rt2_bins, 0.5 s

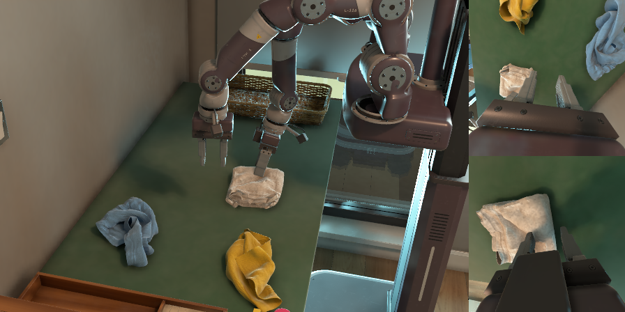R 364 58 814, 22 18 -96, 13 -98 -15, 53. L 442 292 971, 0 0 -100, 99 17 0, 40. Base. Camera 116 1473 1744, 19 -83 -53, -97 -24 2

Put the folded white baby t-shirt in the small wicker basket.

0 129 128 124 128 128 128 111 128 128 128 128 128 128 147 128 128 128
